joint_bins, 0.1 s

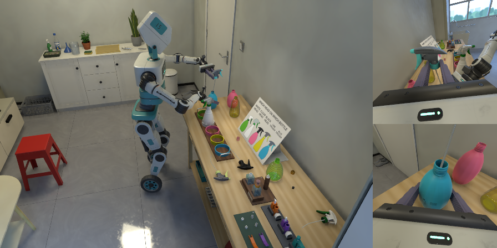R joints 65 27 -92 97 -152 32 47, 549 77 56, 53 64 -56, 77 -64 0, 88. L joints 54 56 -53 109 -73 28 -33, 556 74 288, 49 -85 -20, -87 -50 0, 31. Torso joints 380. Base. Camera 439 -1979 1239, -5 82 -57, 100 5 -2

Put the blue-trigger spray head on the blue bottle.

128 128 128 128 128 128 128 164 121 127 128 128 129 124 121 50 128 128 128 128
